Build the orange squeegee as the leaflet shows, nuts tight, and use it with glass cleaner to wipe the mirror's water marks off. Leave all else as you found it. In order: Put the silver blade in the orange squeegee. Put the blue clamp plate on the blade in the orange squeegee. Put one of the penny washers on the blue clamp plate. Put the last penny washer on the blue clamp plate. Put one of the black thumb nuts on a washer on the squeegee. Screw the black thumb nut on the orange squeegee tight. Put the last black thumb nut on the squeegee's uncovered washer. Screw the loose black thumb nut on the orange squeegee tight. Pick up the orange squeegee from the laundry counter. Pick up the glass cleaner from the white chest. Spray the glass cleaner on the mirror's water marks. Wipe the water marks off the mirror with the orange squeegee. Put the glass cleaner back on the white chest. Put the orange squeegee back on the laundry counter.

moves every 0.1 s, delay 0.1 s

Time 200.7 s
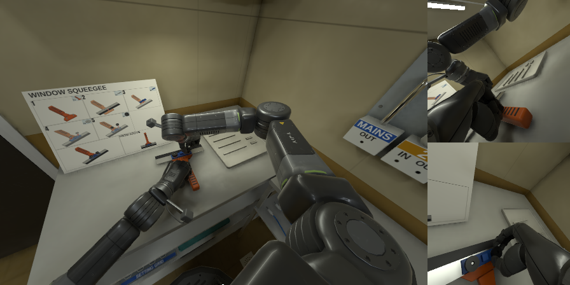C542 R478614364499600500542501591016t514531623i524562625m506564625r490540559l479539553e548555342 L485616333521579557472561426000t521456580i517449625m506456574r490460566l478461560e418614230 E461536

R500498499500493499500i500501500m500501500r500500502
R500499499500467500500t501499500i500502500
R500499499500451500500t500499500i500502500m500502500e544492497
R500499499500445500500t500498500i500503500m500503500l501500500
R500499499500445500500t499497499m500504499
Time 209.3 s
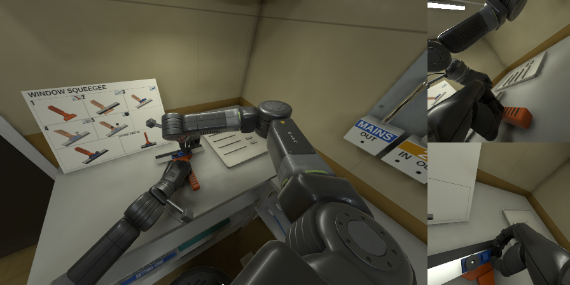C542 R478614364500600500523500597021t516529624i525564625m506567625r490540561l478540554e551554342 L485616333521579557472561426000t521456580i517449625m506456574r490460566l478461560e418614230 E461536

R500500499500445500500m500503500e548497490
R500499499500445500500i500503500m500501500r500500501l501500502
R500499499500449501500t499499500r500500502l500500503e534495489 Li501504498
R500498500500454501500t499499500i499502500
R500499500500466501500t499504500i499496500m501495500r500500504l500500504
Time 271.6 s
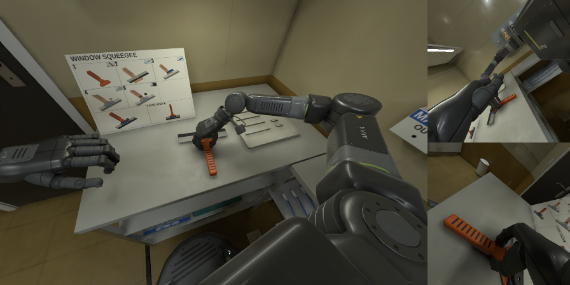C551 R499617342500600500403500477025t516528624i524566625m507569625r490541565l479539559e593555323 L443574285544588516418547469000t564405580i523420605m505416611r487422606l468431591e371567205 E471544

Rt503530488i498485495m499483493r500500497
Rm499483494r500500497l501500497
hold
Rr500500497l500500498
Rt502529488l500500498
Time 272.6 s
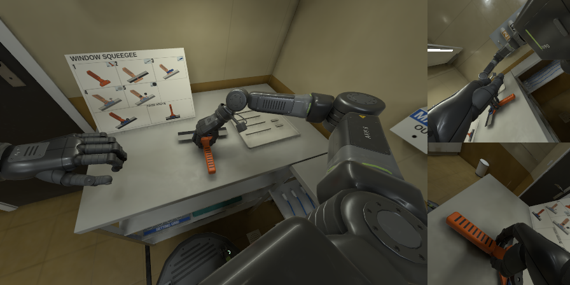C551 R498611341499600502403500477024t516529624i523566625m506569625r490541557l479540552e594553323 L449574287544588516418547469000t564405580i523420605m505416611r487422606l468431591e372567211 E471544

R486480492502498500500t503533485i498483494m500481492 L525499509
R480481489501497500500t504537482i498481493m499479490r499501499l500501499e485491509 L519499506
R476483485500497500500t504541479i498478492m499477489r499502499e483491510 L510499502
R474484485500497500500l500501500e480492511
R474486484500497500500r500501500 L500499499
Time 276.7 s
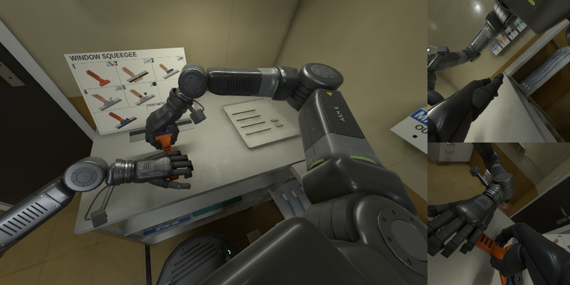C551 R466591323499600503406500465023t515529624i524565625m507569625r490543556l478542551e566543334 L479605298549585520416552482000t563404580i523420605m505416611r487422606l468431591e384586230 E471544

L500499499
Li499513493m500514492r501514492l502511493
hold
Li499512492m500514492r501513492l500499501
L500499500i500507494m500512490r500511490
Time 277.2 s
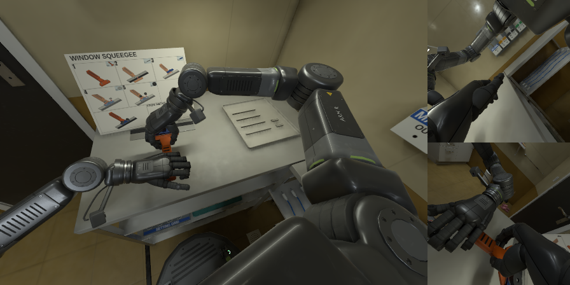C551 R466591323499600503406500465023t517529624i524566625m507568625r490543556l478542551e566543334 L479605298549585519416552482000t565404580i522431599m505428604r488434598l470439587e384586230 E471544

Li500498501m500510490r500509490
Lm500509489r500508489
Lm500507489r500506489
Lm501507489r501506489
Lm500507488r500499502
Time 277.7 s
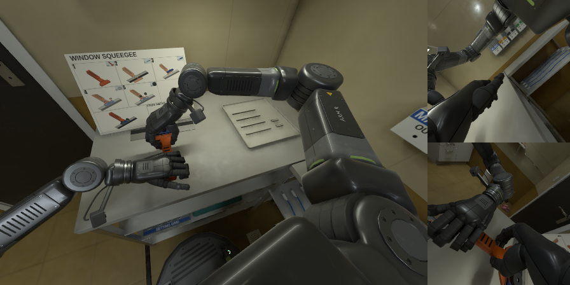C551 R466591324499600503406500465023t517529624i524565625m507568625r490543556l478542551e566543334 L479605298548585520416552482000t565404580i523431599m505444586r488448582l469433591e384586230 E471544

Lm500506488
Li500503498m500500499r500500499l500505496
Li500504497m500500499r500501498
Li500505497m500501498l501505496
Li500505496m500501497r500502497l501504497
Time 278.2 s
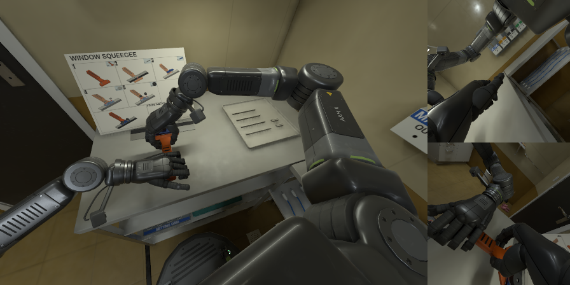C551 R466591324499600503406500465023t517529624i524566625m507568625r490543556l478542551e566543334 L479605298548585519416552482000t565405580i522434596m505448580r488448583l469437587e384586230 E471544

Li500506495m500501496r500502496l501504497
Li500505495m500501496l500504497
L500499500500499498500i500504496m500501496r500502497
L501498500501498497500i500503496m500501496r500502497
L501498500501498496500i500503496m500501496r500502497
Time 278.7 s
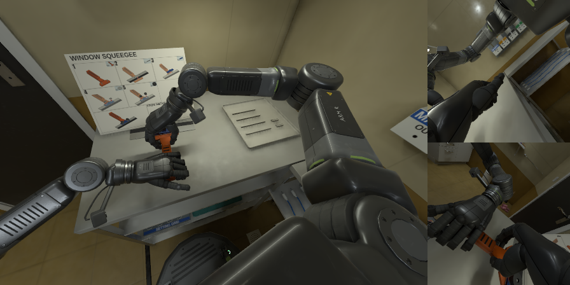C551 R466591323498600503406499465023t517529624i524566625m507568625r490543556l478542551e566543334 L479605298550585519417553482000t566405580i522440590m505450578r488450580l469440585e384587230 E471544

L501499500501497495500i500503496m500501496r500501497
L502499501501497494500i500503496m500501496r500501497
L502499501501497495500i500503496m500501496r500501497
L501498501501497496500i500502496m500501496r500501497
Li500502496m500501496r500501497l501502499
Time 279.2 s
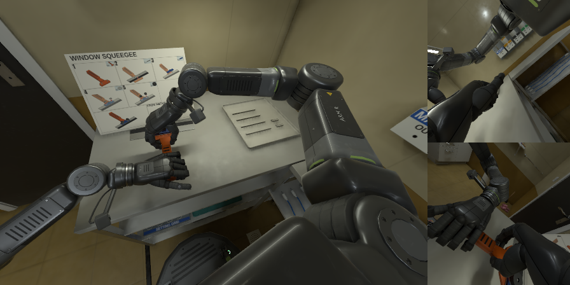C551 R466591324499600503406500465023t516529624i524566625m507568625r490543556l478542551e566543334 L481605299556580522422560480000t566405580i522444584m505452576r488452578l469441585e386590228 E471544

Rt502536484m499480491 Li500502496m500501496r500501497
L499499500i500502496m500501496r500501497
Li500502496m500501496r500501496
Lm500501496l500502499
Li500502496m500501496
Rt500519494i499491498m499490496 Lm500501495r500501496
Rt499500500i500499500m500499500 Ll500502499
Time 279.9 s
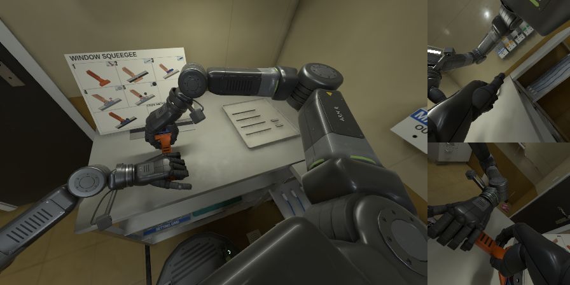C551 R466591324498600503406499465023t516529624i524566625m507568625r490543556l478542551e566543334 L481605299557579522423561480000t567405580i522447580m505454574r488453576l470443584e386591227 E471544

Rt500499500i500501500m500501500 Li500501496
Rt500499500i500501500m500501500 Li500501496m500500495r500501496
Rt500499500i500502500m500502500 Li500501496l501502498
Rt500497500i500502500m500502500 Li500501496m500500495
Rt500490500i500508500m500508500r500498503l501498502 Li500501496r500501496
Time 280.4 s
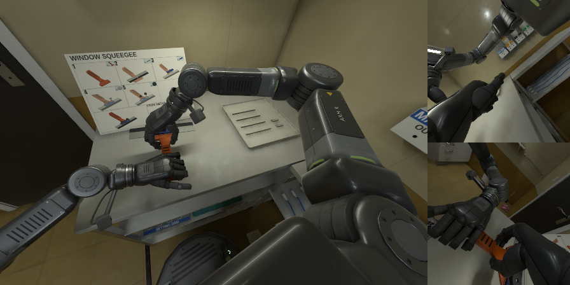C551 R466591324499600503406500465029t516527624i524569625m507572625r490543556l478542551e566543334 L481605299557579522423561479000t567406579i522449578m505456573r488455575l470444584e386591227 E471544

Rt499486500i500515499m500514499r500499503l500499503 Li500501496m500500495l500502499
Rt499487500i500517499m500516499r500498507l501498506 Li500501496l500502499
Rt499493500i500510499m500507499l500500504 Li500501496m500500495r500501496l500502498
Ri499500500m500499500r500500504l500500502 Li500501496
Ri500495501m500494501r500500502l500500502 Ll500502498
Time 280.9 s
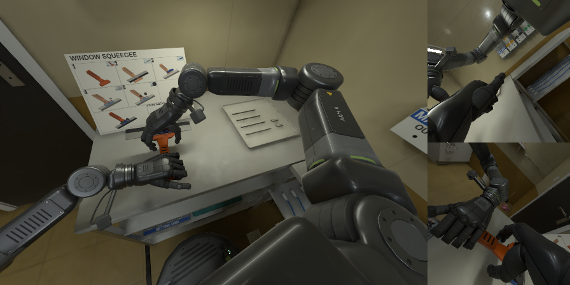C551 R466591323499600503406500465061t515512624i524587625m507588625r490541562l478540556e566543334 L481605299557579522424561479000t568406579i522450577m505457572r488456574l471446582e386591227 E471544

R500493499r500500502 Li500501496m500500495r500501496
R500482499
R503473500t500494500i500506500m500506500l501500501 Ll500501498
R509470502t500488500i500512500m500512500r500499501 Li500501496l500501498
R520472507 Lr500501496
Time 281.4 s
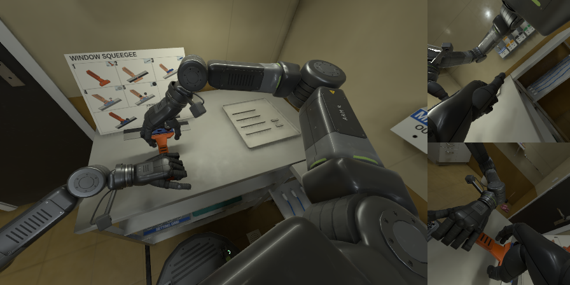C551 R466585324499600503406500465058t515511624i524583626m507584626r490541565l478540558e566541334 L481605299557579522424561479000t568406579i522451576m505458571r488458572l470448581e386591227 E471544

R532474511l500499501e526494492 Ll500501498
R541479514499500502500e537499488 Lm501500495
R547483517498500505500e546504483 Li500501496
R550490518496500509500 Lr500500496
R551496518495499513500 Ll501501498
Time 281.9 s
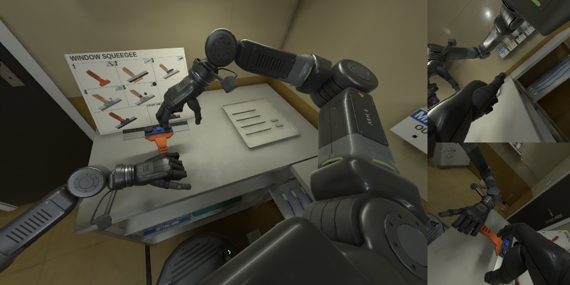C551 R483574330495600502406496465080t515500624i524594626m507594626r490540566l479539560e582540329 L481605299557579522424561479000t568406579i522452576m505459570r488459571l470449580e386591227 E471544

R546499516495499513500 Lm500499495
R537499514495499511500 Lr500500496
R523499508497500508500 Li500501496l500501498
R509499503
Lr500500496
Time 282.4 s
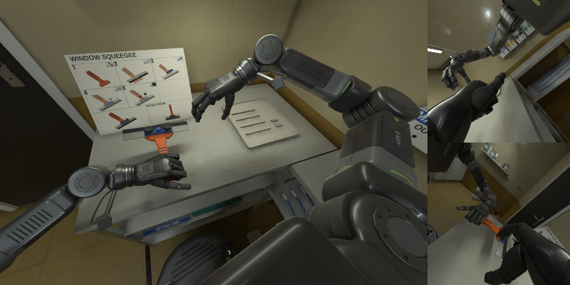C551 R503573338475597494410474465080t515499624i524594626m507594626r490540566l479539560e602548316 L481605299557579522424561479000t568406579i522452576m505459570r488459570l471449579e385592227 E471544

Lm500499495l500501498
Li500501496
hold
R500499498 Lr500500496
Ll500501498
Li500501496
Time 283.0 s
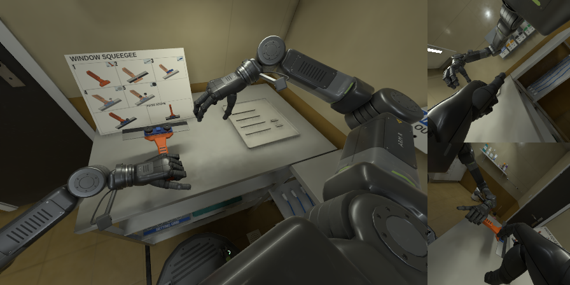C551 R503573338474596494410474465080t515499624i524594626m507594626r490540566l479539560e602548316 L481605299557579522424561479000t569406579i522453575m505459569r488460570l471449579e385592227 E471544

R499499498
Lm500499495
hold
R500501499500500499500 L497498498r500500496
R499510501501504495500 L485499496503497501500l500501498
R498521503501509491500 L470500494506494502500
R496526504502513490500 L455500491508491503500i500501496e483492457
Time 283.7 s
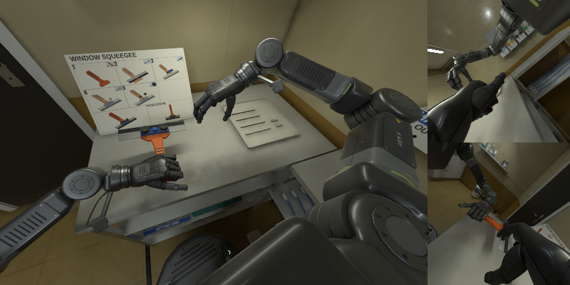C551 R503576338479598496408478469080t515499624i524594626m507594626r490540566l479539560e602548316 L477605299556579526424561478000t569407579i522453575m505460569r488460570l471450579e384591225 E471544

R496527505503515490500 L448500490510489503500e484489451
R497527507504516490500 L444501490511488504500
R497525508504516492500 L444502490510488504500
R496521509505517495500e497499502 L445501491510488504500m500499495
R495518510506518497500e499497501 L445501491510488504500
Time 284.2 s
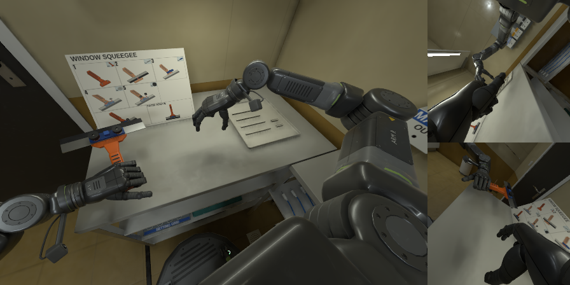C551 R502591343495600504400495495080t515499624i524594626m507594626r490540566l479539560e601548318 L449606295544576548426561473000t569407579i522453575m505460569r488460570l471450579e378587200 E471544

R496515510506518499500 L446502491510488504500
R496512510506517502500 L448502491510489504500l500501498
R497510510506517504500 L454501492509490504500
R497507510505517505500 L464501494507492504500r500500496e503493479
R497504510505517506500 L480500497e501494489
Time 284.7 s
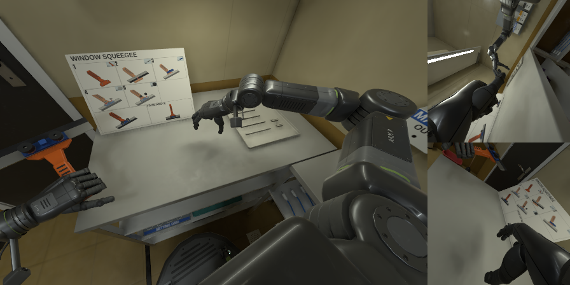C551 R500598349496599515404492525080t515499624i524594626m507594626r490540566l479539560e601549318 L422607292529568568428562468000t569407579i522453575m505460569r488460570l471450579e379583179 E471544

R497502510505517507500 Le500497497
R498499510506516508500 L501499500501500501500
R499498509506515509500
R500495509506515511500
R501493509505515512500 L500498499
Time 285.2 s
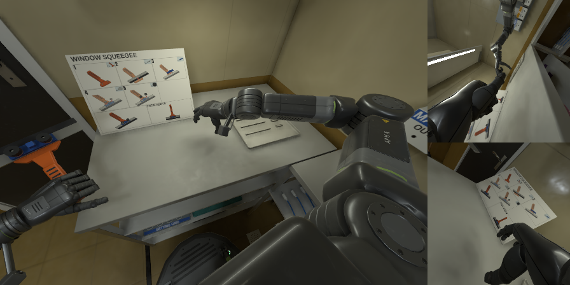C551 R498598355487595527419474552080t515499624i524594626m507594626r490540566l479539560e602552317 L419607292526567570428562468000t569407579i522453575m505460569r488460570l471450579e380582177 E471544

R502491508505514512500
R503491508505513512500
R504489507506513513500
R505488506506512513500
R506487505506512514500
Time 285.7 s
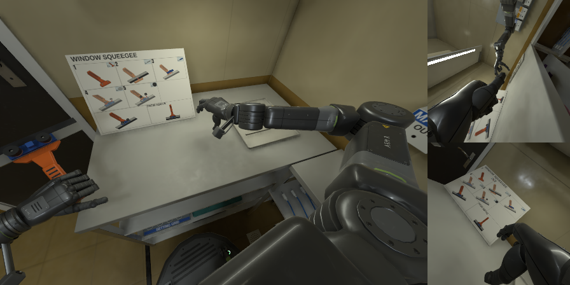C551 R499594360476589539439455565080t515499624i524594626m507594626r490540566l479539560e604554315 L419607292526567570428562468000t569407579i522453575m505460569r488460570l471450579e380582177 E471544

R506487505505511513500
R503491503503507508500
hold
R500499500
hold
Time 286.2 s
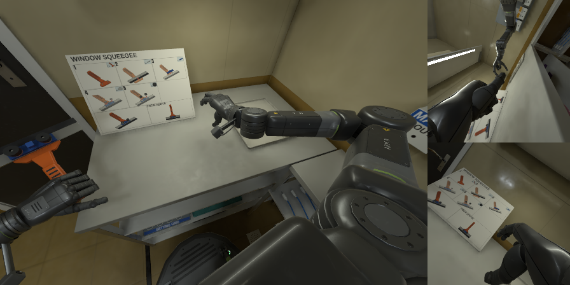C551 R501590362469582547454443568080t515499624i524594626m507594626r490540566l479539560e606556313 L419607292526567570428562468000t569407579i522453575m505460569r488460570l471450579e380582177 E471544

hold
hold
L501499500
R501499500 L501498500
L501498500
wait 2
R500497500 L500497500
R500492499e501498498 L500492500e505504498
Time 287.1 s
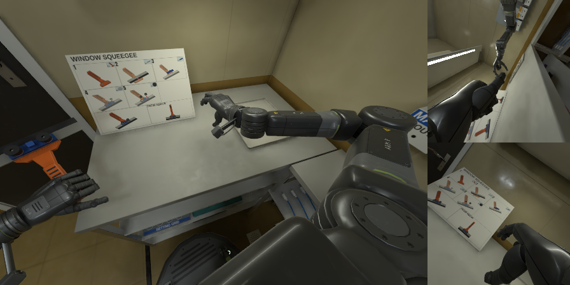C551 R501590362469582547454443568080t515499624i524594626m507594626r490540566l479539560e606556313 L419607292526567570428562468000t569407579i522453575m505460569r488460570l471450579e380582177 E471544

R500486499501500501500e501495496 L500486499e511506497
R501480499e501490495 L500480498e514503497
R501476499e501487495 L501476498e513498499
R500472499e500485495 L500471499501500501500e512495500
R500473499e500485496 L500473500e511493501
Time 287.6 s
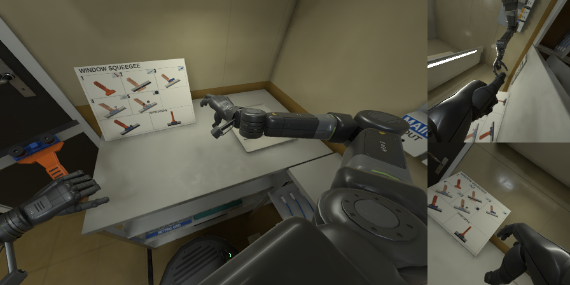C549 R499589365468582548455442568080t515499624i524594626m507594626r490540566l479539560e604560315 L417606295526567570428562468000t569407579i522453575m505460569r488460570l471450579e383591179 E471544

R500476500e500484496 L500476500e510491501
R500479500e500484496 L500478500e509490502
R500478500e500484497 L500477500e509488502
R500478500e500484497 L500478500e508488502
R500479500e499485497 L500479500e508487502
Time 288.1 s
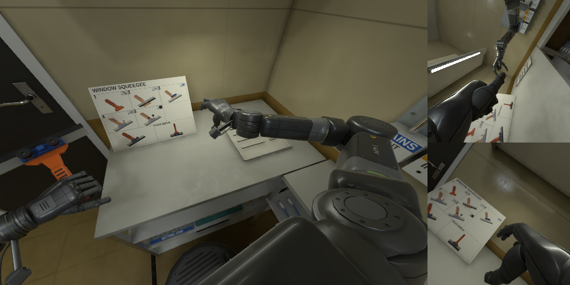C547 R496589370468582548454442568080t515499624i524594626m507594626r490540566l479539560e602564318 L414607300526566570428562468000t569407579i522453575m505460569r488460570l471450579e385599185 E471544

R500479500e499485497 L500479500500500501500e508487502
R500479500e499485497 L500478500e508486502
R500479500e499484497 L500477500e508485502
R500478500e499483497 L500478499e507485502
R500479500e499485498 L500479499e507486502
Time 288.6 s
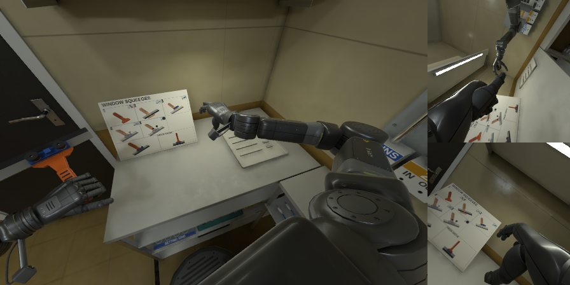C545 R494591373468582548454442568080t515499624i524594626m507594626r490540566l479539560e599568320 L413608303525566570428561468000t569407579i522453575m505460569r488460570l471450579e388604189 E471544

R500480500e499486498 L500479500e507486502
R500480500e499487498 L500479500e507486503
R500479500e498488498 L500479500e508487503
R500481499499500500500e498490497 L500480500e508488503
R499484499e498491497 L500484500e510489503
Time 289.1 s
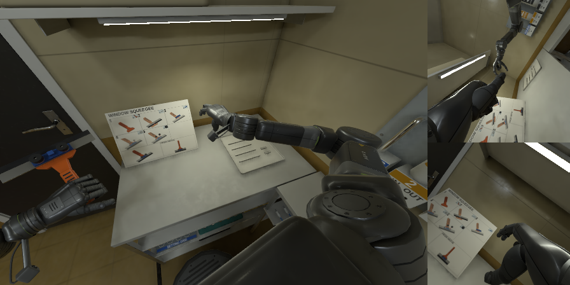C544 R493592375468582548454442568080t515499624i524594626m507594626r490540566l479539560e598573320 L412609305526566570428561468000t569407579i522453575m505460569r488460570l471450579e392609193 E471544

R500489500e498496497 L499489499e510493503
R500495500e498503497 L500495499e507499503
Re499505498 Le503502502
hold
L500497499
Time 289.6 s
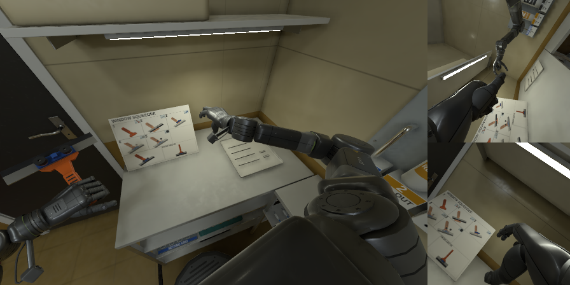C544 R493594375468582547454443568080t515499624i524594626m507594626r490540566l479539560e597578319 L411611305526566570428561468000t569407579i522453575m505460569r488460570l471450579e395613194 E471544

hold
hold
Re497512497
Re495524493
Re491531491
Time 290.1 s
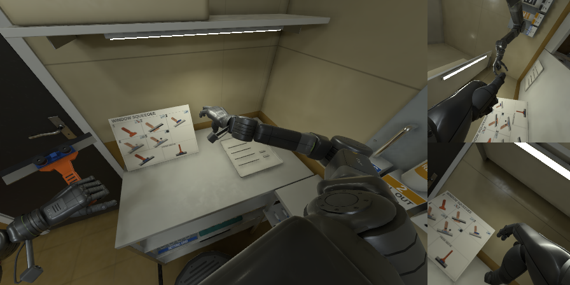C544 R493593375468582547455443568080t515499624i524594626m507594626r490540566l479539560e596579318 L411611306526566570428561468000t569407579i522453575m505460569r488460570l471450579e395613194 E471544

R500498499e489531490
Re486533489
Re483535488
Re479536487
Re475536486
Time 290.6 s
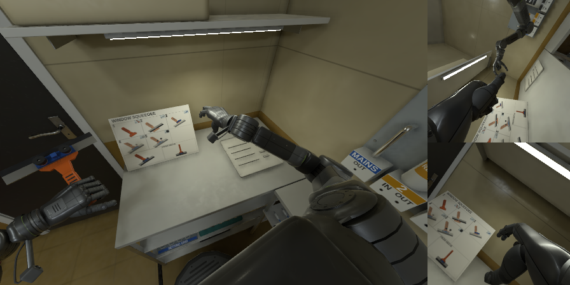C544 R493593375468582547455443568080t515499624i524594626m507594626r490540566l479539560e590596313 L411611306526566570428561468000t569407579i522453575m505460569r488460570l471450579e395613194 E471544

Re472535484
Re469534484
Re465532483
Re467526485
hold
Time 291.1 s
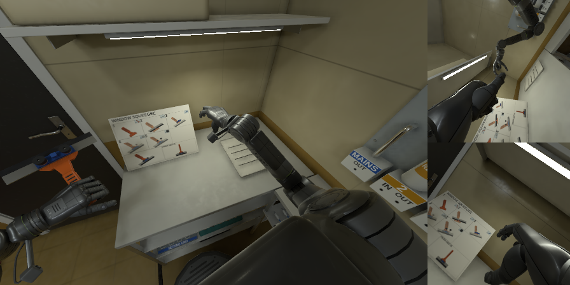C544 R493593375468582547455443568080t515499624i524594626m507594626r490540566l479539560e575614305 L411611306526566570428561468000t569407579i522453575m505460569r488460570l471450579e395613194 E471544

R500500500500500499500
hold
hold
hold
B498502504
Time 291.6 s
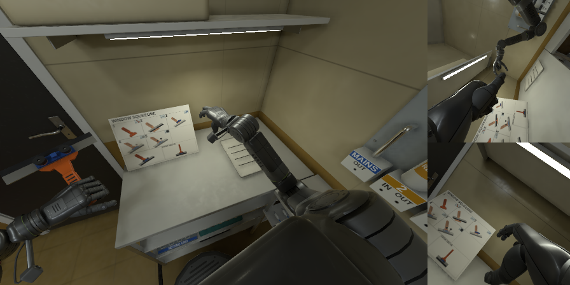C544 R493594375468582547454443568080t515499624i524594626m507594626r490540566l479539560e571617303 L411611306526566570428561468000t569407579i522453575m505460569r488460570l471450579e395613194 E471544

B494509516
R500498498 B486518534
L498498496500500500500 B479526550
B473532561
R498496494501500500500 B471536567
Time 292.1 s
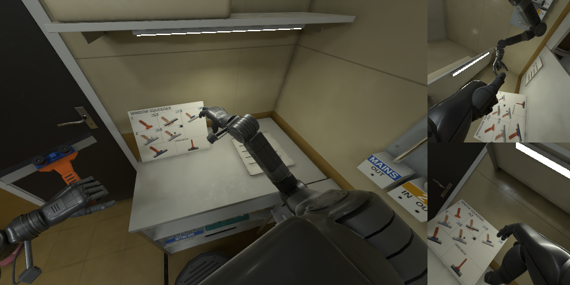C545 R493594374468582547454443568080t515499624i524594626m507594626r490540566l479539560e573617302 L411611304526567570428561468000t569407579i522453575m505460569r488460570l471450579e394613196 E471544

B471536569
B474532562
B478527552
Ll500501498 B484519538
R504501503 B492510520
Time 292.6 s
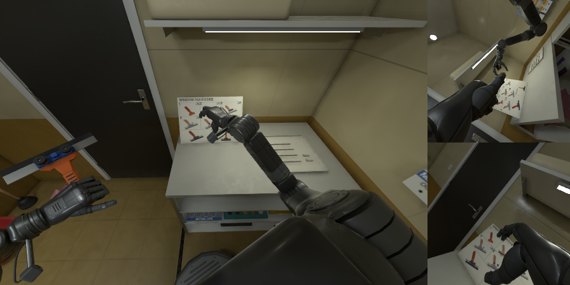C544 R493593376468582548454443568080t515499624i524594626m507594626r490540566l479539560e572617305 L412611306526566570428562468000t569407579i522453575m505460569r488460570l471450579e396613196 E471544

B498503509
B502503508
B503506518
B504510529
B505514539
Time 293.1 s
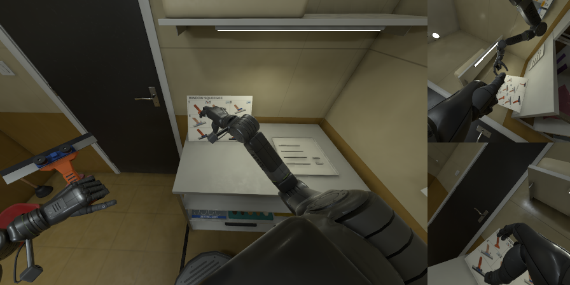C544 R493594375468582547454443568080t515499624i524594626m507594626r490540566l479539560e570617302 L411610305526567570428561468000t569407579i522453575m505460569r488460570l471450579e394613194 E471544

B507518547
B508521555
B509523562
B510526568
B511528574
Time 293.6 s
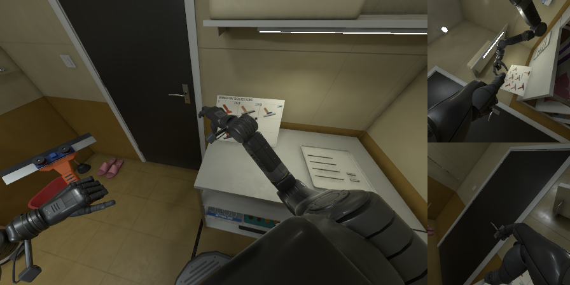C544 R490593376467582548455442568080t515499624i524594626m507594626r490540566l479539560e567617304 L408609306525567570427561468000t569407579i522453575m505460569r488460570l471450579e388613199 E471544

B510529578
B510529581
B510530584
B509529584
B508529584
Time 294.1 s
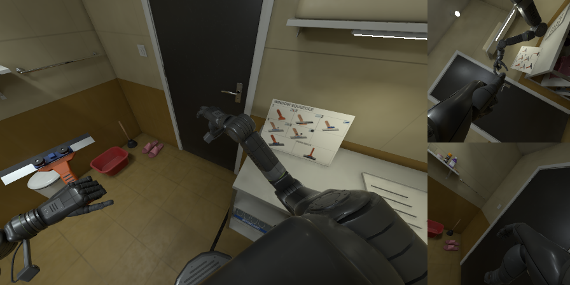C544 R492593375469582547454443568080t515499624i524594626m507594626r490540566l479539560e570617303 L410611305526567570428562468000t569407579i522453575m505460569r488460570l471450579e395613194 E471544

B508529583
B509529580
B510528576
B512527575
B512525569
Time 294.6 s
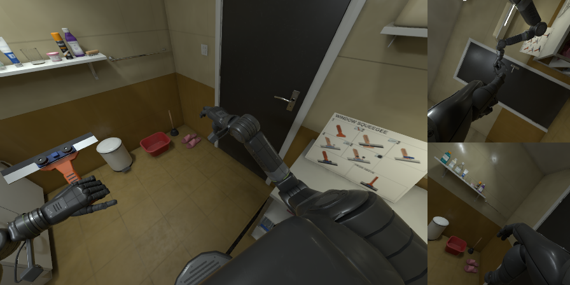C543 R494591378468581549454442567080t515499624i524594626m507594626r490540566l479539560e576617308 L412610308526566571428562469000t569407579i522453575m505460569r488460570l471450579e396613205 E471544

B510521558
B508518550
B505515542
B502512534
B501509525
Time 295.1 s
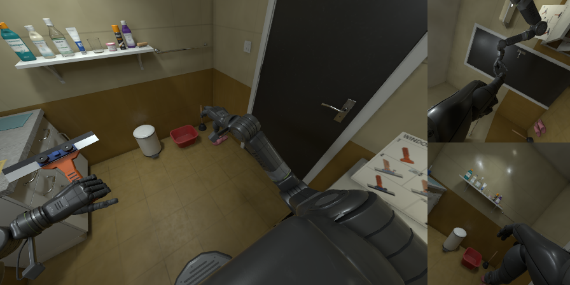C545 R493594375468582547454443569080t515499624i524594626m507594626r490540566l479539560e571617301 L412611305526567569428561468000t569407579i522453575m505460569r488460570l471450579e395613192 E471544

B501506516
hold
hold
hold
hold
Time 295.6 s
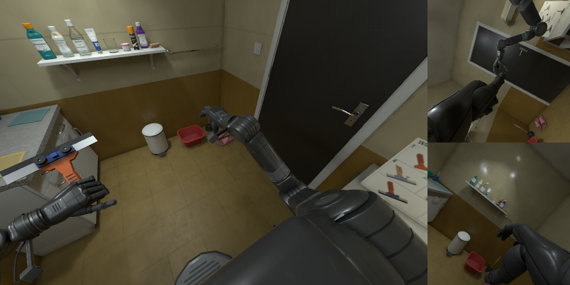C544 R493594375468582547454443568080t515499624i524594626m507594626r490540566l479539560e571617303 L412611306526567570428561468000t569407579i522453575m505460569r488460570l471450579e395613194 E471544

hold
hold
hold
R500499500
L501499500
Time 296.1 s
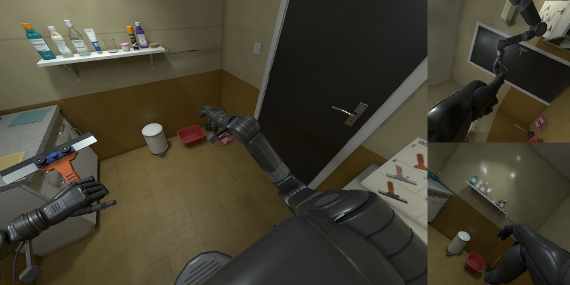C544 R493593375468582547454443568080t515499624i524594626m507594626r490540566l479539560e571617303 L411611306526567570428562468000t569407579i522453575m505460569r488460570l471450579e395613195 E471544

hold
hold
E507498
E524492
E550483
E580473
